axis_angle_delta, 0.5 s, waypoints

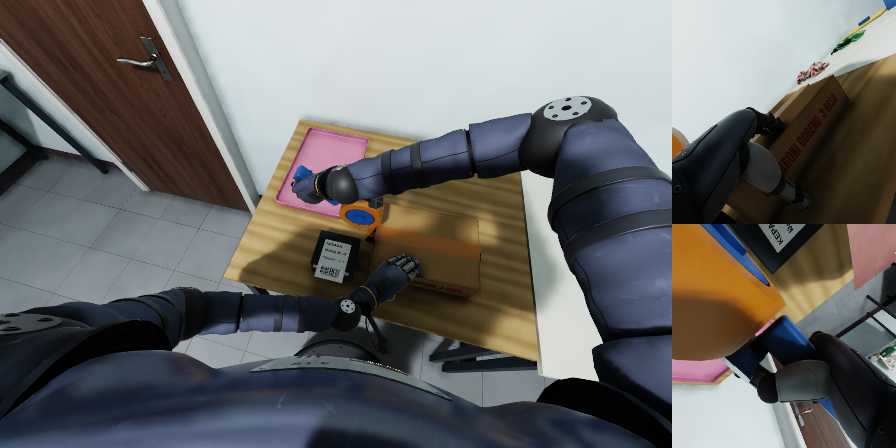R 564 123 223, 92 28 -28, -39 51 -77, 0, tips 71 36 79, 19 34 72, 6 49 73, -10 51 68, -13 28 73. L 357 -141 57, 37 -38 -85, -60 60 -53, 96, tips 15 12 123, 21 -103 125, 4 -106 126, -13 -107 121, -28 -104 102. Base. Head 7 60. Camera 116 10 758, 50 6 -87, 12 -99 0

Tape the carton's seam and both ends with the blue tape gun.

right position: 0.3 -0.5 -0.9; rotation: -0.96 0.26 0.07 2.0; thumb: 0.4 0.4 -0.9; index: 0.0 0.2 -0.3; middle: 0.0 -0.1 0.0; ring: 0.0 0.0 0.0; little: 0.0 0.1 -0.6
left position: -0.1 0.2 -0.8; rotation: 0.78 0.62 0.02 1.8; gripper: 8.6; thumb: 0.0 -0.1 0.0; index: 0.1 1.3 0.3; middle: 0.0 0.5 0.1; ring: 0.0 0.0 0.0; little: 0.0 0.0 0.0
base: 0.0 0.0 0.0
